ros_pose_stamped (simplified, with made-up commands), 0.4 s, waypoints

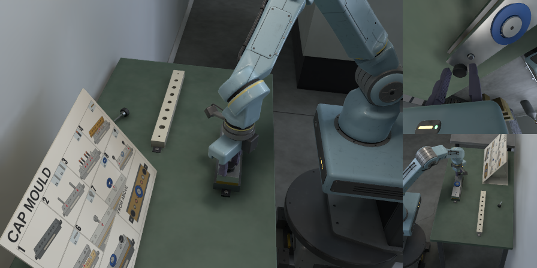R 441 322 73, 0 0 -100, -54 -84 0, 36. Camera 470 983 724, 6 -75 -66, -99 -12 5
pose: {position: {x: 0.4408, y: 0.3218, z: 0.0729}, orientation: {x: -0.960, y: 0.280, z: 0.002, w: 0.001}}
gripper: {position: 0.0359}

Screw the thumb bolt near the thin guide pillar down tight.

pose: {position: {x: 0.4489, y: 0.3230, z: 0.0735}, orientation: {x: -0.999, y: 0.033, z: 0.002, w: 0.001}}
